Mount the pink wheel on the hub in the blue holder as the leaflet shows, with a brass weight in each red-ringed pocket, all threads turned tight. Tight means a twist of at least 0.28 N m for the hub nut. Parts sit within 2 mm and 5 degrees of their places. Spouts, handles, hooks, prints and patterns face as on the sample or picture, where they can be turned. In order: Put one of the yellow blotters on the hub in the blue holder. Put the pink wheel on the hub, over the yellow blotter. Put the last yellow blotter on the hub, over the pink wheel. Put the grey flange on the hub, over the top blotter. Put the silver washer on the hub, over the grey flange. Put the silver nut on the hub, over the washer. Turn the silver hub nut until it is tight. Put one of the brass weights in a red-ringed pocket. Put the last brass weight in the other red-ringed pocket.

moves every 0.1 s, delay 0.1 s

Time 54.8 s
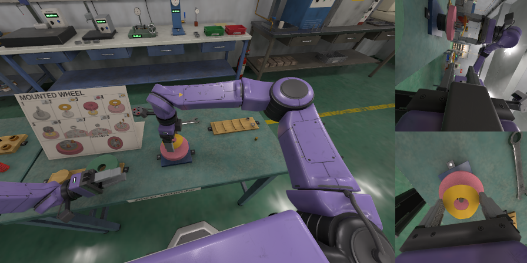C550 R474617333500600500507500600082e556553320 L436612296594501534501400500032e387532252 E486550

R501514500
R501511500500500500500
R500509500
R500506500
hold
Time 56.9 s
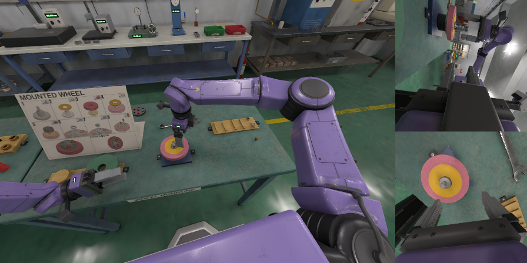C550 R486615339500600500524500597094e567552319 L436612296594501534500400500032e387532252 E486550

R554501526499519499500
R553501526499519499500
R553501526500519499500
R553501526500519499500
R554501526500519500500
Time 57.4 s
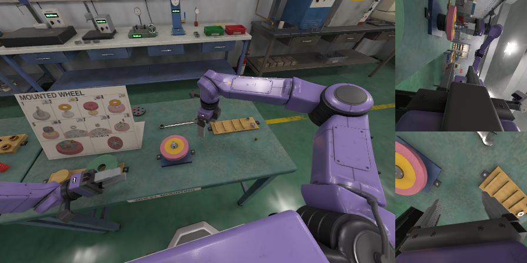C550 R514616352500600500556500583094e586554314 L436612296594501534500400500032e387532252 E486550

R553501526500518500500e528508487
R548501524500517499500
R541501520500514499500
R531500515501511499500
R521500510501507500500
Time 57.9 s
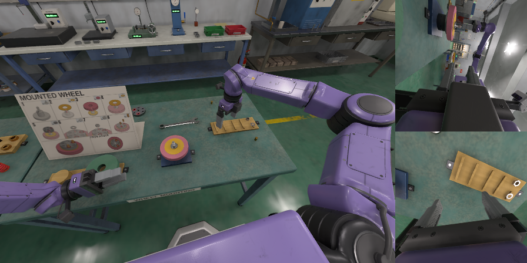C550 R536617363500600499576501565094e598557308 L435613296594501534501400500032e387532252 E486550

R511500505500504500500
R504500502
hold
hold
hold
